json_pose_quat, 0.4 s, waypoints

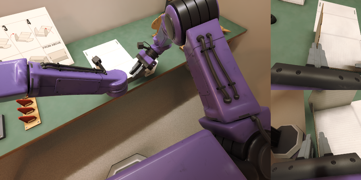R 523 -202 59, -10 76 -64, 99 14 0, 20. L 536 -54 97, 76 10 -64, 14 -99 0, 1. Camera 115 -29 579, 50 -23 -83, -41 -91 0
{"right": {"position": [0.523, -0.202, 0.059], "rotation": [0.318, -0.595, -0.684, -0.278], "gripper": 0.020}, "left": {"position": [0.536, -0.054, 0.097], "rotation": [0.029, -0.904, -0.062, -0.422], "gripper": 0.001}}

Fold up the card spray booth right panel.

{"right": {"position": [0.494, -0.245, 0.076], "rotation": [0.265, -0.708, -0.565, -0.330]}, "left": {"position": [0.538, -0.054, 0.098], "rotation": [0.027, -0.908, -0.063, -0.414], "gripper": 0.000}}
